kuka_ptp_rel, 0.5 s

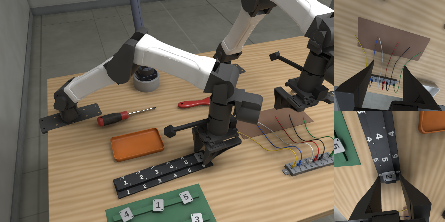R joints 44 54 48 78 90 -43, 407 -1 27, 1 1 -100, -100 5 -1, 48. L joints 1 25 77 78 89 -3, 399 294 109, 0 -2 -100, 7 100 -2, 75. Camera 830 -308 657, -67 32 -67, 43 90 0

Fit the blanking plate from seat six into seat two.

R: PTP_REL {A1 -0.01, A2 0.47, A3 0.00, A4 -0.01, A5 -0.24, A6 0.00}
